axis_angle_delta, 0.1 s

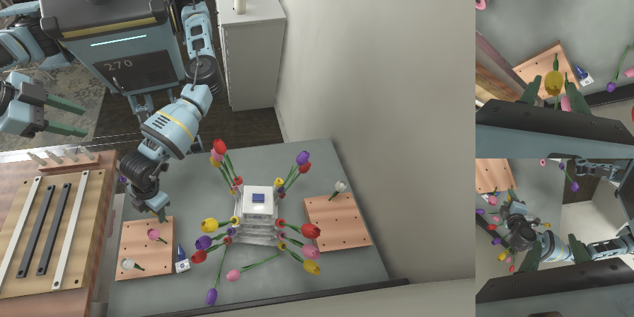R 512 -72 475, -16 54 -83, -99 -8 14, 52. L 642 -18 170, 16 -18 -97, 75 66 1, 52. Base. Camera 937 193 853, -52 11 -85, 26 96 -3

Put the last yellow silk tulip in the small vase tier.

right position: 0.0 0.0 0.0; rotation: 0.11 -0.99 0.05 0.1
left position: 0.0 0.0 -1.4; rotation: -0.88 0.11 0.45 0.1
base: 0.0 0.0 0.0
